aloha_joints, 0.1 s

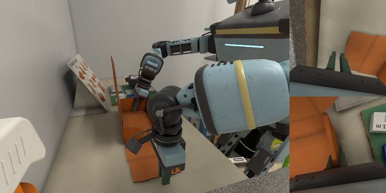R joints 103 45 -100 106 55 -68 74, 551 -220 21, 41 -3 -91, -7 -100 0, 9. L joints 118 32 -115 80 98 -69 43, 573 221 33, 0 0 -100, -5 -100 0, 14. Torso joints 441. Base. Camera 704 481 377, -27 -89 -38, -95 30 -1
[2.053, 0.555, -2.010, 1.396, 1.717, -1.199, 0.745, 0.13, 1.802, 0.788, -1.737, 1.853, 0.958, -1.189, 1.296, 0.08, 0.441, 0.000, 0.000, 0.000]

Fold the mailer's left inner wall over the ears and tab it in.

[2.037, 0.551, -2.043, 1.381, 1.712, -1.155, 0.736, 0.13, 1.797, 0.789, -1.741, 1.858, 0.935, -1.182, 1.305, 0.00, 0.440, 0.000, 0.000, 0.000]
